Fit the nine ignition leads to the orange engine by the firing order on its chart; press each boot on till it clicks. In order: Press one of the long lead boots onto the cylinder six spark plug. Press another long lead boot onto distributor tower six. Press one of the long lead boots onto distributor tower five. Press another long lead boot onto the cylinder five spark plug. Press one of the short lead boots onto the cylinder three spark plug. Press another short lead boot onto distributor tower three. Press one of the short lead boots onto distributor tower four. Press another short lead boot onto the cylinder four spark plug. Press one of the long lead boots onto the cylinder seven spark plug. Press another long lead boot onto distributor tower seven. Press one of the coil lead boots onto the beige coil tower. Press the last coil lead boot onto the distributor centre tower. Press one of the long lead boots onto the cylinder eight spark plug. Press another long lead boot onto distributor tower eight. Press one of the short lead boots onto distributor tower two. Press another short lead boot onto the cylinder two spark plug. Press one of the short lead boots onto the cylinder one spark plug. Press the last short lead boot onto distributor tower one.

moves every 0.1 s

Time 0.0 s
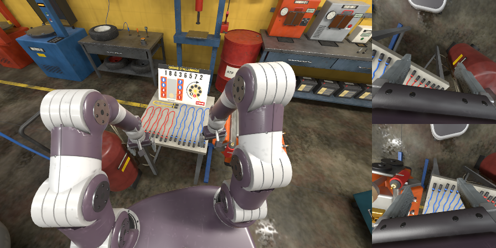C552 R526661342500600501402500479094e531545304 L440670333500600499402500479094e441554296 E488552

R500499499500500500460 L500499499500500500460
R503497502502502500460 L494496499503498500460
R509493506506504500460 L485491499506496500460
R514488510510506501476 L475485499510494501475
R518485514513508501500 L467480499513491502500
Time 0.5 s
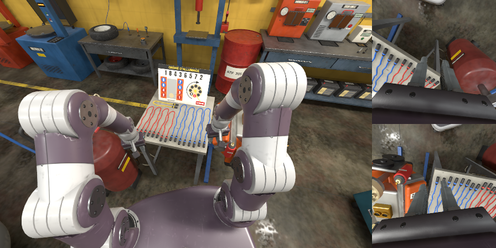C552 R531658345499599511401501486030e533544301 L433666333499600510404502473030e438551291 E488552

R521483516514510500500 L463478500515490503500
R523482517515510500500 L461478500515490504500
R524482518515509499500 L460477500514490505500
R524482518515509499500 L460477500514490506500
R524481518516509499500 L460476499514491506500
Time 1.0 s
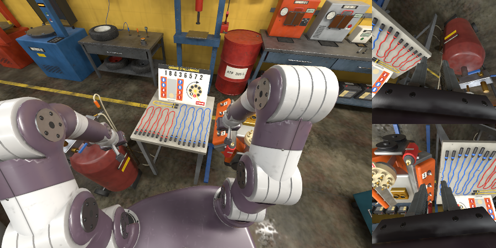C552 R543649355503593537400502504030e537540293 L413654334488593535410504457030e433544277 E488552

R526481518516509498500 L459476499514491507500
R526480518516508498500 L457475498514491508500e495493482
R527480518516508498500 L455475497514491509500e495494486
R528480518516508497500 L453475497513491510500e495495487
R528480517516508497500 L454475497512491510500e496498488
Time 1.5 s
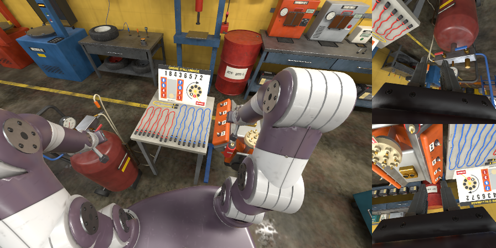C552 R555640364512581558402502518030e539540289 L393644334471581551416505445030e431542268 E488552

R528479517516507497500 L455474497513491511500e496499490
R528478518516507496500 L455473496513491512500e495500493
R528478518516507496500 L456473496512492512500e494500496
R527478517516507496500 L457474497511492512500
R523481515514505496500 L462477497509493512500
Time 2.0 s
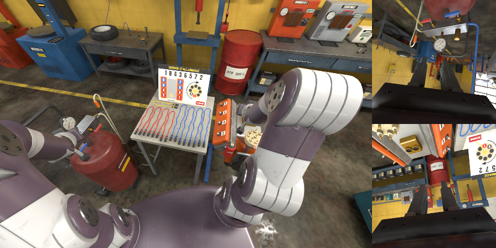C552 R569629374525560576405501530030e541540289 L370629333449560561424502435030e428541265 E488552

R518485512511504497500 L471482497507494510500
R511491507507503498500 L482488498505496506500
R505496502
L498498499
R500499499501500500500
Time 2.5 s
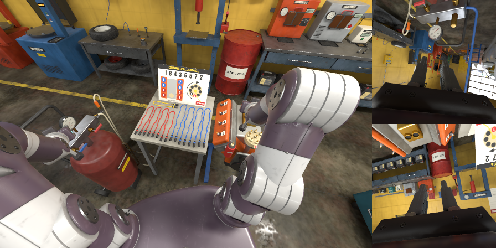C552 R574624378530551581406500534030e542541290 L362624332440551562428500430030e427541265 E488552

hold
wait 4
R501499498 L500499498
hold
hold
hold
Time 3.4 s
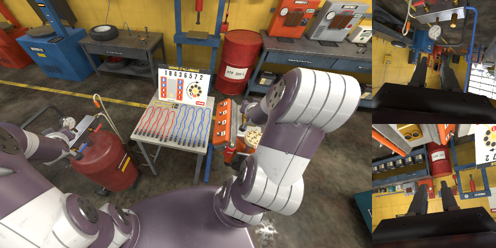C552 R574624377530550581406500534030e542541290 L362624332440551562428500430030e427541265 E488552

E503501
E517508
E537518
E550524
E543520
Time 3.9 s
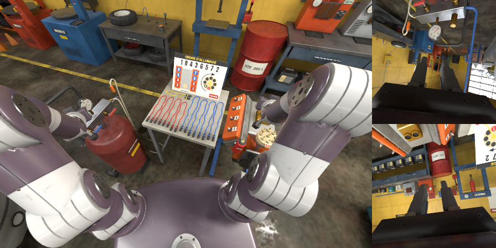C556 R595623365541550576412500548030e551540283 L378623351450551570419500442030e433540275 E496556

hold
hold
hold
hold
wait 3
R500496499e500496500 L500496499e500497500
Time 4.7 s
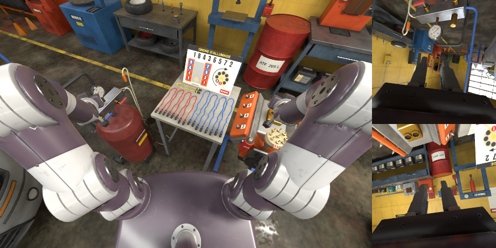C558 R603622359546550573415500553030e554539280 L386622358454551573415500447030e436539279 E500557

R500489499e500489500 L500489499e500489500
R500482499e500482500 L500482499e500482501
R500480499e500481501 L500480499e500481501
R500485499e500485501 L500485499e500485501
R500493499 L500493499
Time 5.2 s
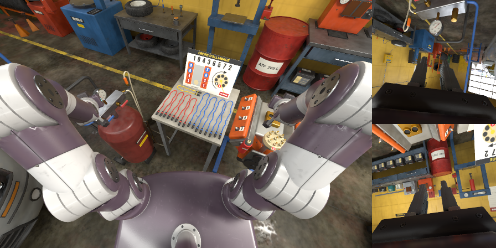C558 R603622359546550573415500553030e554539280 L386622359454551573415500447030e436539279 E500557

hold
hold
hold
hold
B504501495
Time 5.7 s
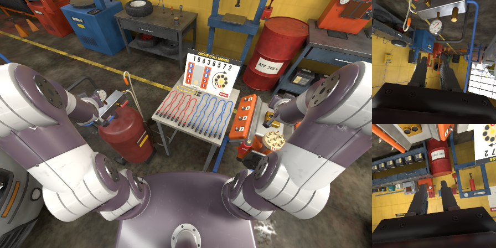C558 R603622359546550573415500553030e554539280 L386622358454551573415500447030e436539279 E500557

B513502484
B526504468
B538506453
B548508441
B555508433
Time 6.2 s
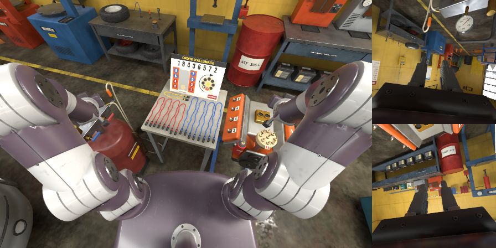C558 R603622360546550573415500553030e554539280 L386622359454551573415500447030e435539276 E500557

B559508429
B559508429
R503500498500500500500 B555507433
B548506441
B538506453
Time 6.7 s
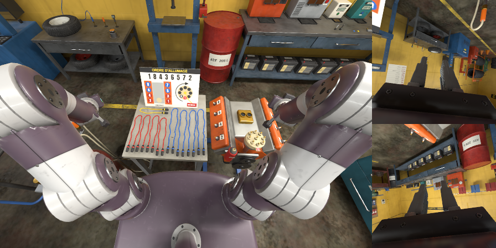C558 R603623358546551573415500553030e554539279 L386623358454551573415500447030e436539278 E500557

B527505467
B514502483
hold
hold
hold
